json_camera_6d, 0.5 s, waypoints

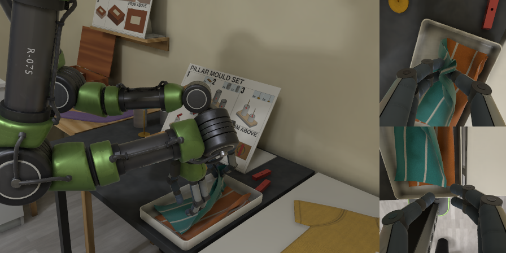R -8 178 848, -3 86 50, 70 38 -61, 24, tips 0 -21 145, 12 20 147, -12 20 146. L 83 124 1024, 2 79 61, 84 31 -44, 0, tips 0 9 147, 12 -6 148, -12 -5 148. Base. Camera 1394, 5 -92 -39
{"right": {"position": [-0.008, 0.178, 0.848], "rotation": [0.716, -0.329, 0.616, 0.698, 0.379, -0.608], "gripper": 0.024, "thumb": [0.000, -0.021, 0.145], "index": [0.012, 0.020, 0.147], "middle": [-0.012, 0.020, 0.146]}, "left": {"position": [0.083, 0.124, 1.024], "rotation": [0.539, -0.521, 0.662, 0.842, 0.312, -0.440], "gripper": 0.000, "thumb": [0.000, 0.009, 0.147], "index": [0.012, -0.006, 0.148], "middle": [-0.012, -0.005, 0.148]}, "base": [0.000, 0.000, 0.000]}

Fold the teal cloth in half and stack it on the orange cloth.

{"right": {"position": [-0.009, 0.178, 0.848], "rotation": [0.716, -0.329, 0.616, 0.697, 0.380, -0.608], "gripper": 0.024, "thumb": [0.000, -0.022, 0.145], "index": [0.012, 0.020, 0.147], "middle": [-0.012, 0.020, 0.146]}, "left": {"position": [0.115, 0.160, 1.027], "rotation": [0.673, -0.380, 0.634, 0.738, 0.399, -0.544], "gripper": 0.000, "thumb": [0.000, -0.010, 0.137], "index": [0.012, 0.008, 0.141], "middle": [-0.012, 0.010, 0.140]}, "base": [0.000, 0.000, 0.000]}
